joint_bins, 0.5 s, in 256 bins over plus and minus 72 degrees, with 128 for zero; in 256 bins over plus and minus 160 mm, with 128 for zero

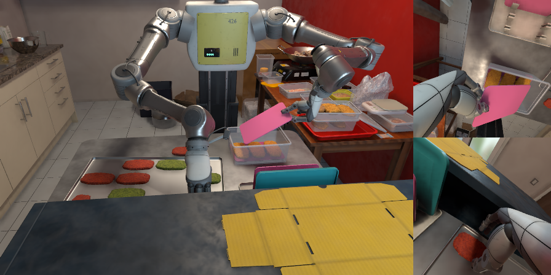R joints 62 33 -72 79 33 -63 73, 790 -113 57, 2 0 -100, 100 -5 2, 65, tips 12 11 134, 26 91 135, 7 92 136, -11 43 71. L joints 50 62 -45 114 113 -98 119, 472 201 180, -62 -69 -37, -5 -44 90, 0, tips 18 -45 134, 25 -59 135, 7 -56 135, -11 -47 60. Torso joints 841. Base. Camera 1420 -133 614, -87 4 -48, 5 100 -1

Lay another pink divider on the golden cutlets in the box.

128 128 128 128 128 128 128 160 128 128 128 128 128 128 128 128 128 128 128 128 126 128 129 132 124 134 129 0 128 128 128 128 128 127 128 128 128 128 128 128 128 128 128 128
